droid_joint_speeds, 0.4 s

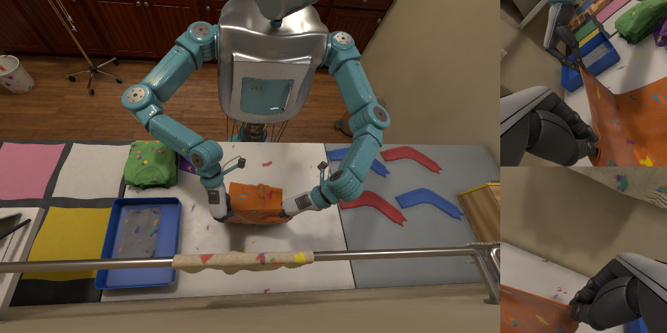R joints 85 39 -76 93 57 -66 71, 612 -141 198, 1 33 -94, 99 -14 -4, 0, tips 13 43 124, 22 49 125, 4 47 126. L joints 89 17 -72 58 96 -68 -37, 611 46 201, 0 0 -100, -30 95 0, 0, tips 13 -42 124, 21 -47 125, 5 -48 125. Torso joints 300. Base. Camera 799 -144 905, -45 9 -89, 3 100 9

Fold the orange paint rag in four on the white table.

[-0.04, -0.07, -0.02, -0.14, -0.09, 0.10, -0.04, 1.00, 0.000, 0.000, 0.000, 0.000, 0.000, 0.000, 0.000, 0.000, 0.000, -0.02, -0.13, 0.02, -0.31, 0.01, 0.01, -0.22, 1.00, 0.000, 0.000, 0.000, 0.000, 0.000, 0.000, 0.000, 0.000, 0.000, 0.000, 0.000, 0.000, 0.000]
